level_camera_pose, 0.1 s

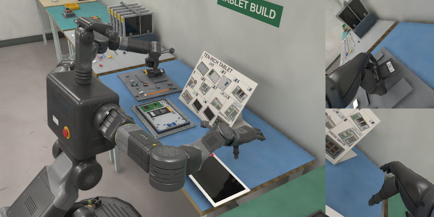R 332 773 922, 37 91 20, 72 -42 55, 96, tips 15 -12 123, 21 106 124, 4 106 125, -13 107 122, -28 104 102. L -41 834 1692, 3 100 4, 22 3 -98, 30, tips 16 -16 107, 16 -78 108, 6 -45 65, -10 -41 58, -22 -41 53. Base. Camera 878, 0 55 84, 100 -1 0
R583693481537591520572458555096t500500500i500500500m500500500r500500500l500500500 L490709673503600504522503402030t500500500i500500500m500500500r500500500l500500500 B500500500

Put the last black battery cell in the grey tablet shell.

L490707669509599511508510401014t500496499i500503499r500501501
